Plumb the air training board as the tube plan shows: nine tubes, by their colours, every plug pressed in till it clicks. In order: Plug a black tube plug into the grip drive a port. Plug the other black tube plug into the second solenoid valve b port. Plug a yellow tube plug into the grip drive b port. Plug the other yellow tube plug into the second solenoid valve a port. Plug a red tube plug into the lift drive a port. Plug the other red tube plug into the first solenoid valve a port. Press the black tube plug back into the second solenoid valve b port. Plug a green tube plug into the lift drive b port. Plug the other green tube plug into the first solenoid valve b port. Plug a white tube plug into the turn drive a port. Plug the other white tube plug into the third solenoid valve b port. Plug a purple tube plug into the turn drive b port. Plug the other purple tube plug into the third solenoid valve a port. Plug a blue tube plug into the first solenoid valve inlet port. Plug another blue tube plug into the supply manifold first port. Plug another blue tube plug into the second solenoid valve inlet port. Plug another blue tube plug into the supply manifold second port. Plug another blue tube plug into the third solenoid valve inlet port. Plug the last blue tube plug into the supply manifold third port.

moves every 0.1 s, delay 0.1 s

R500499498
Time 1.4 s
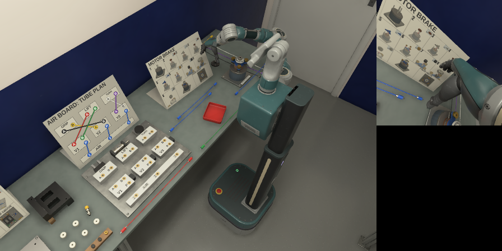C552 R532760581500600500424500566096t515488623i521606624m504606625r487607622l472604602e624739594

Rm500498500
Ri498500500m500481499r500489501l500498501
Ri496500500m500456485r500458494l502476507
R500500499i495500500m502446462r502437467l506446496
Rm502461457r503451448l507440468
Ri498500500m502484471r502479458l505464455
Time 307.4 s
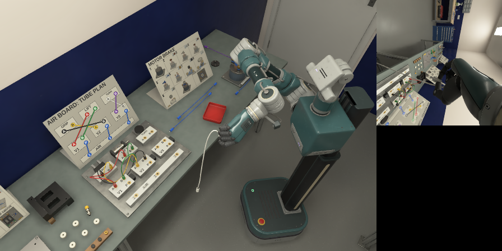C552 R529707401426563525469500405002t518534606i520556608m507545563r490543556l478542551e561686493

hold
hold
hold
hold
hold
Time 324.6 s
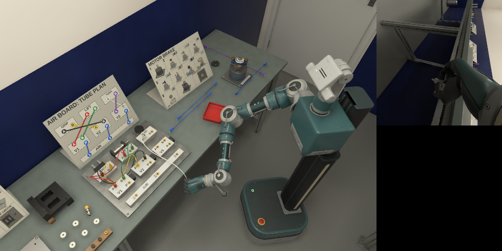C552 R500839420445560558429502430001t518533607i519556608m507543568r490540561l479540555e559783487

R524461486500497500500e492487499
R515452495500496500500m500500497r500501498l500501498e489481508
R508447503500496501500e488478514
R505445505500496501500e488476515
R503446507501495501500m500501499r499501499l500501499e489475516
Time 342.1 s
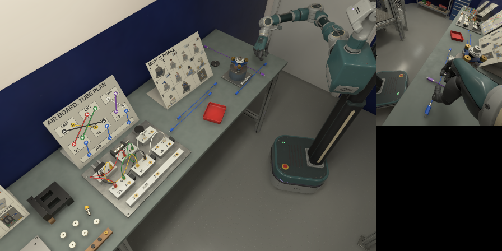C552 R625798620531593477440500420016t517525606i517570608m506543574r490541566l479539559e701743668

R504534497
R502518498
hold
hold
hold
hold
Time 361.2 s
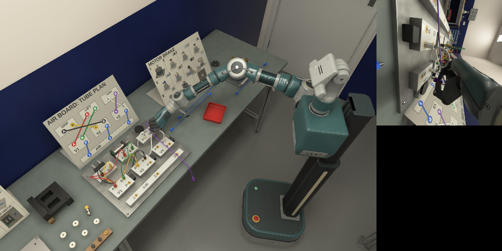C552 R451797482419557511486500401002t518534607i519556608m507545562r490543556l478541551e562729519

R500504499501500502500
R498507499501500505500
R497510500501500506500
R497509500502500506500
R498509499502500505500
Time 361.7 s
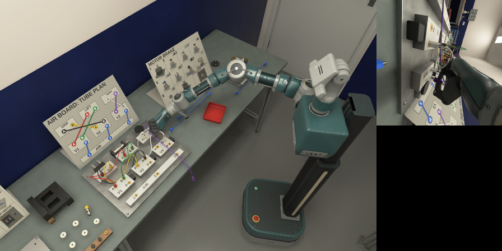C552 R449799483416553512486500401002t518534607i519556608m507545562r490543556l478541551e562734521

R499509499
R500508499500500502500
R501506499
R501505499
R501504499
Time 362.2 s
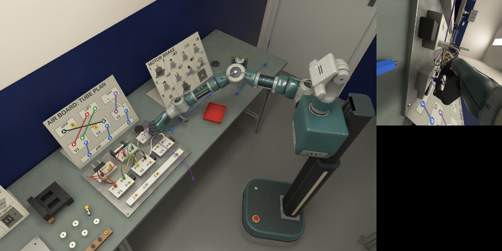C552 R448804483413549512486500401002t518534607i519556608m507545562r490543556l478541551e563742521

R503503499
R505501499t500510495i501490494
R507501499t501512494i502489493
R507501498t501513493i502487492
R507502498t502514492i501485490
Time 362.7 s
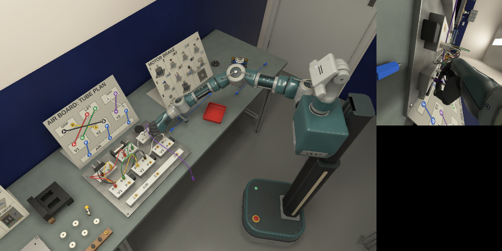C552 R449804482413548512486500401002t518534607i520557609m507545562r490543556l478541551e563742522

R508502500t502516491i497484489
R507502500i500483488
R504502498
R503502498501500500500
hold
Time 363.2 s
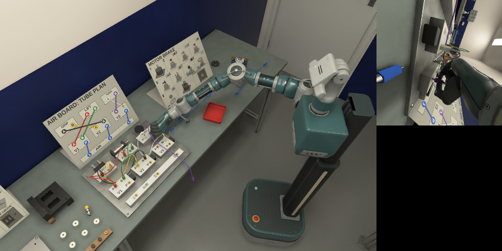C552 R451805482413548512486500401001t515535607i519557610m507545562r490543556l478541551e565743524

hold
R503502498501500499500t504518489i503481486
R503502498502500499500t504519488i504480485
R503504498t505520488i504479485
R503507499500500500500
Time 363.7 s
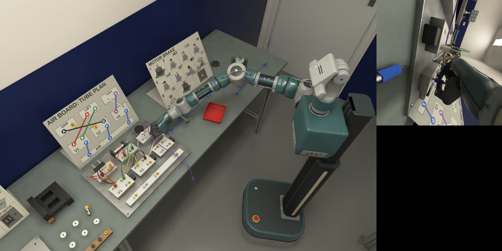C552 R451805482413548513486502401001t515535607i519557610m507545562r490543556l478541551e564742524

R503508499498500500500
R503509499498500500500
R503511499498500500500
R503512499
R503513499
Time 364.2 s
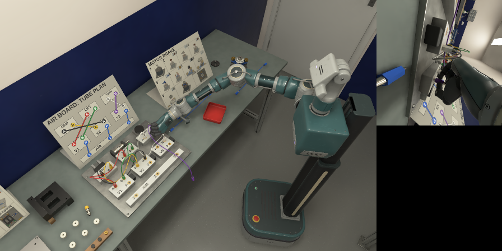C552 R451806482413548512486499401001t515535607i518557609m507545562r490543556l478541551e565745524

R503515499500500499500
hold
hold
R503507499
R503504499
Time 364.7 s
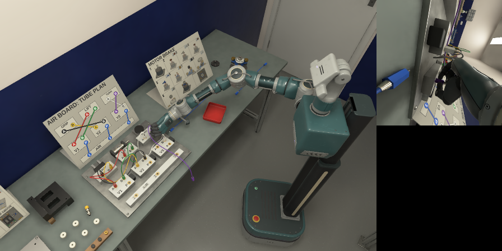C552 R451807482413548511486498401001t514535606i518557609m507545562r490543556l478541551e565747523

hold
hold
hold
R502502499t505517489i504482487m500500501r500500501
R502500499500500500500t505508496i502493493m500499505r500499504l501499503
Rt503496499i500507498m500499506r500498508l501498507
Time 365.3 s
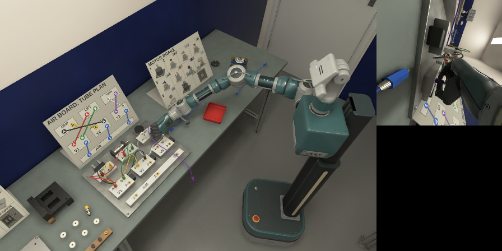C552 R451807482413548511486498401001t514535606i518557609m507545563r490543556l478541551e565746524

Rt502490500i499512499m500498508r500499505
Rt501489501i498512500m500499507l500499503
Rt500493501i498510500r500500502l500500502
Rt500498500
R503498498r500500502l500500502
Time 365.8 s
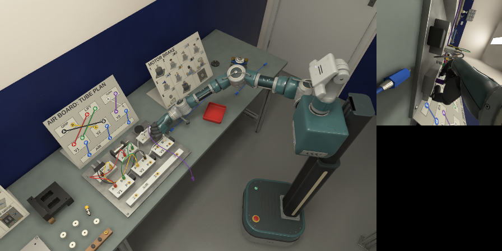C552 R451807482413548511486498401017t517525607i517570608m507543573r490541563l479539558e565746524

R514493497r500500502
R526484496500501500500i500499500
R528464494500503501500i500498500r500499501
R523446490501506501500i500498500
R521437485501509501500i500498500
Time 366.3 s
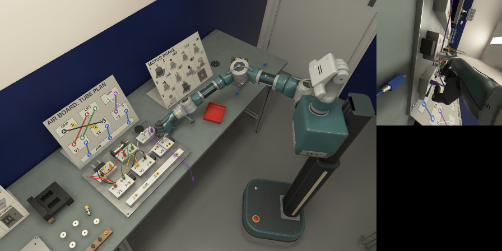C552 R459800482413548513484498401018t517524606i517572607m507543574r490541566l478539560e571744534

R525441480502512501500i500498500
R537460471502514502500
R548479462502516503500e501517500
R555496457502516503500
R556504455501515503500
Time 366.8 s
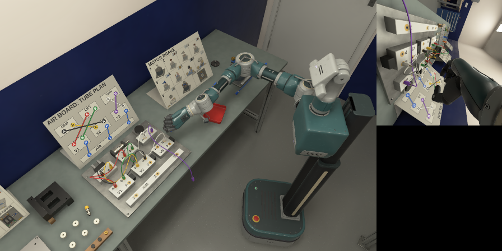C552 R475776470417545533463500407017t517525606i517569607m507543574r490540566l478539560e575741540

R558512456501514502500
R558516457501512501500e482523467
R558522459502508501500e483522464
R557526461502505501500e486525463
R557531463501503500500e490530463
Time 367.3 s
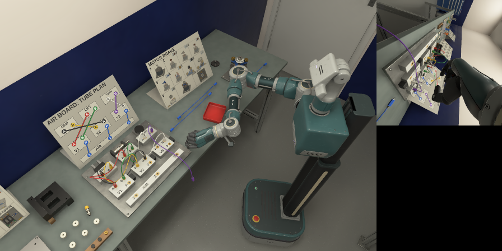C552 R505781449424541550444499417016t517525606i517569607m507543574r490540566l478539560e567752526

R556534465e494533462
R551542468e499536463
R545549472e504537466
R534558478e509537472
R525564483e518543481
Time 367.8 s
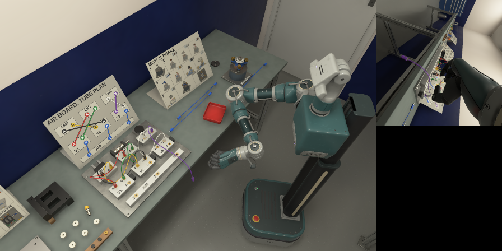C552 R532800433425541552442499418016t517525606i517569607m507543574r490540566l478539560e565770508

R516566489e525546489
R512563492e523537492
R508551495
R505537496500499500500
R503520498
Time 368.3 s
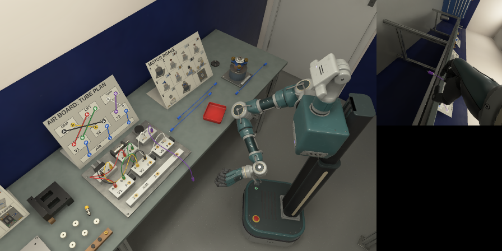C552 R540831428426541553442500419016t517525606i517569607m507543574r490540566l478539560e575789500

R501508499e506507501
Re504505502
hold
hold
hold
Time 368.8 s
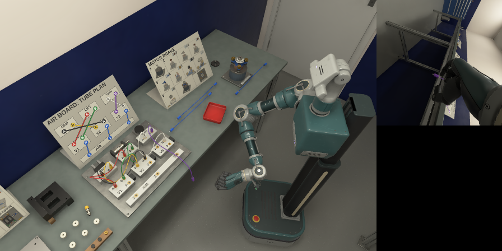C552 R540837427425541552442500418016t517525606i517569607m507543574r490540566l478539560e578792500

hold
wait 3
R486501499499500498500
R470502498497500495500
R455503497496500492500e489486503
R449504496495500491500e487483500
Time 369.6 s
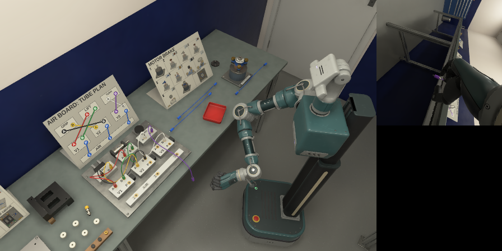C552 R532838427427546552442500418016t517525606i517569607m507543574r490540566l478539560e577791501

R447503497495500491500
R453503500496500492500
R464504505497500495500
R475503509
R485503510
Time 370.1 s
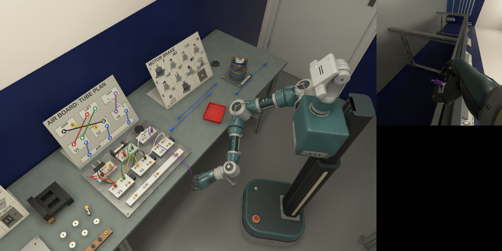C552 R509840427434557549442503419016t517525606i517569607m507543574r490540566l478539560e571784500

R490502508e497495505
R494502504
hold
hold
hold
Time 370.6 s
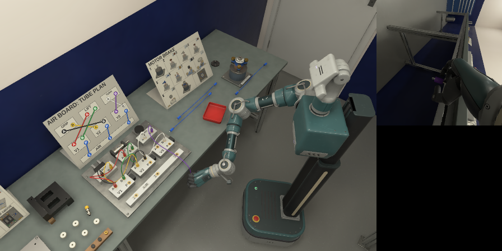C552 R505841430434558549442502419016t517525606i517569607m507543574r490540566l478539560e571782502

hold
Rt500502500i500498500
Rt501504500i501495500
hold
Rt501503500i501495500
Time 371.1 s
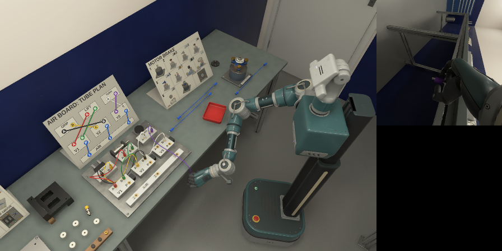C552 R505841430434558548442502418012t517527606i518566607m507543574r490540566l478539560e571783502

Rt500502500i500495500
Rt500502500i500496500
Rt500503500i500495500
Rt500503500i501495500
Rt500504500i501495500
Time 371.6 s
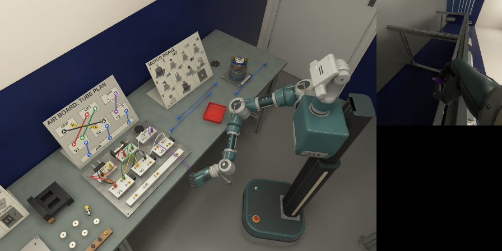C552 R505841430434558548442502418005t518531606i518559608m507543574r490540566l478539560e571783502

Rt500502500i500498500
Rt501505497i501495497m500500499r500500499l501500499
Rt501511494i502489494m500500497r500500497l501500497
Rt502516491i503485490
Ri503485491m500500497r500500497l501500497
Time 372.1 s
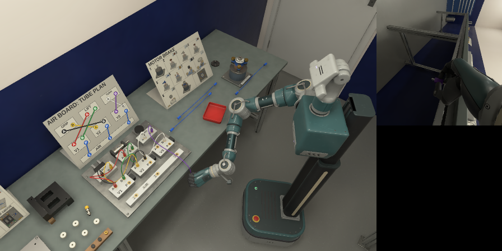C552 R505841430434558548442502418001t518534606i519557608m507543572r490540564l479539558e571783502

R502499498m500500497r500500497
R510495491m500500497l500500498
R520489484m500500497r500500497l500500498
R526478479
R525467480500502500500m500500497r500501497l500501498
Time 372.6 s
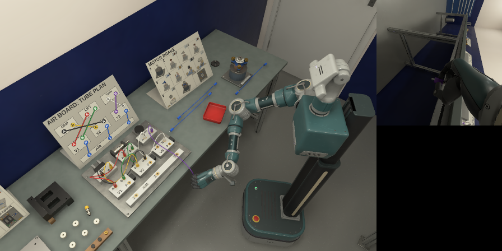C552 R510838426434558548442502418001t518534606i518557608m507543567r490540560l479539554e571783500

R516456485500504500500e491488491
R506450492500505500500e488482493
R500446497500506500500m500501498r500501498l500501498e487479495
R499446499500506500500e488480494
R496445500500506501500e488479494
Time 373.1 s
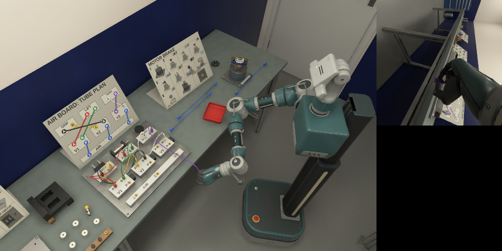C552 R515814421438558553436502423001t518534606i518557608m507544564r490541557l478541551e566777497

R492447503500507501500m500501499r499502499l500501500e489478495
R485451510500507501500e490477499
R477456515500507500500e491477504
R469465522500507500500e493479508
R463474526500506501500
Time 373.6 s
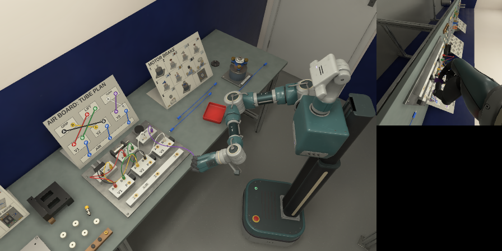C552 R507789426444558559428501431002t518534606i518557608m507545562r490543556l478542551e561766496

R460483530500505501500
R458490531500505501500
R457494531500504500500
R457495530500504501500
R457495531500504501500e499490507
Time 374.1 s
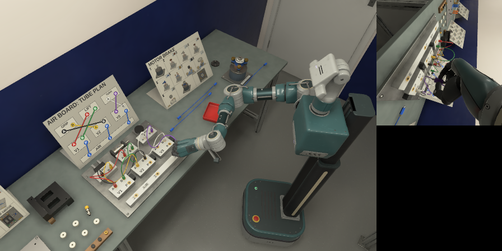C552 R486783442449558564422501438002t518534606i518557608m507545562r490543556l478542551e560759502

R458496531500504501500e498489504
R458498531500504501500
R460504529500504501500
R471520521
R484535511
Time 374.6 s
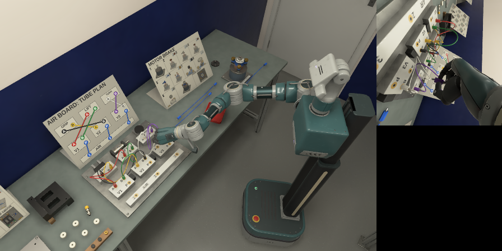C552 R464783458454557568417500444002t518534606i518557608m507545562r490543556l478542551e559755503

R494539503500500501500
R499531500
R502517498
R502506499
R501500499
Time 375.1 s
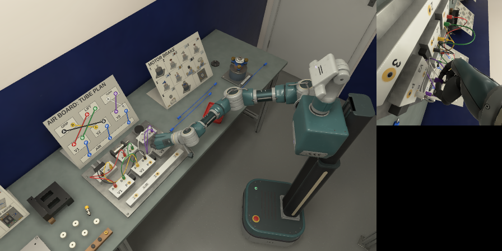C552 R461797460454557568417500444002t518534606i518557608m507545562r490543556l478542551e560762501

hold
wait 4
R500505497502500501500
R499510496503500503500
R499513495503500504500
R499511497503500503500
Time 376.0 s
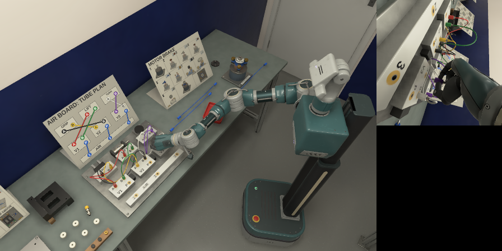C552 R461800460453555569417499444002t518534606i518557608m507545562r490543556l478542551e561763499

R500509498502500502500
R501507498e500500496
R501506499
R501503499
R501503499
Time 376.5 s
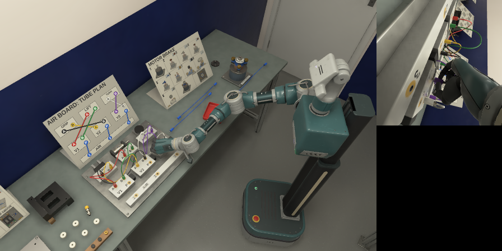C552 R460804459451552571417498444002t518534606i518557608m507545562r490543556l478542551e561765497

R501503499
R501504499
hold
hold
hold
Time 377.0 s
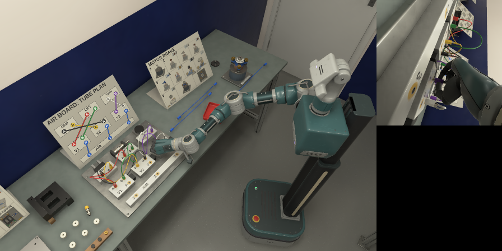C552 R460805459451552570417498444002t517534606i518557608m507545562r490543556l478542551e561765496

R502503500
R502503500499500501500t503517490i504482488
R503503500498500503500t503518490i504481487
R504504499498500503500
R503505499498500502500
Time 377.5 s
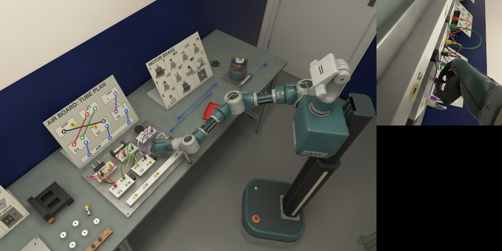C552 R460805459450552570417495444001t517534606i518557608m507545562r490543556l478542551e561766497

R503507499499500502500
R503509500499500501500t503519489
R503509500499500501500
R502510500
R502511500500500500500
